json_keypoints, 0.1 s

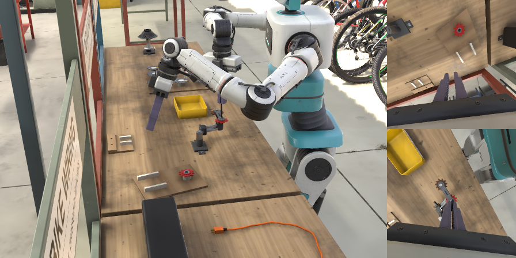R 318 142 154, 0 0 -100, -87 49 0, 4. L 548 382 164, 33 10 -94, 0 99 10, 16. Base. Camera 346 1775 799, 4 -91 -42, -100 -4 -2
{"right": {"points": [318.8, 142.2, 273.6, 329.1, 136.2, 153.6, 307.9, 147.9, 153.7]}, "left": {"points": [507.9, 370.2, 276.7, 547.5, 399.6, 165.9, 547.6, 363.8, 162.3]}, "base": [0.0, 0.0, 0.000]}

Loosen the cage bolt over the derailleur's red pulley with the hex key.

{"right": {"points": [320.8, 141.7, 272.6, 331.3, 141.6, 152.7, 310.8, 142.0, 152.6]}, "left": {"points": [508.1, 370.2, 276.7, 547.7, 399.7, 165.8, 547.8, 363.8, 162.2]}}
